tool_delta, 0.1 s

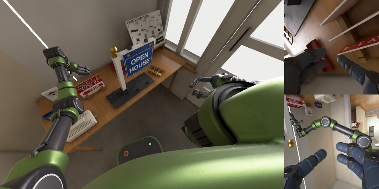R 232 344 242, -97 16 -16, 16 -1 -99, 16, tips 0 -17 145, 12 16 146, -12 16 146. L -439 561 553, 57 78 25, -81 57 8, 18, tips 0 18 146, 12 -17 147, -12 -17 146. Base. Camera 1420, 0 85 53, 100 0 0

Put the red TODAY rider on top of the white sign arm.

R500500500500500500499t500500500i500499500m500500500 L506519498486520530501t500500500i500500500m500500500
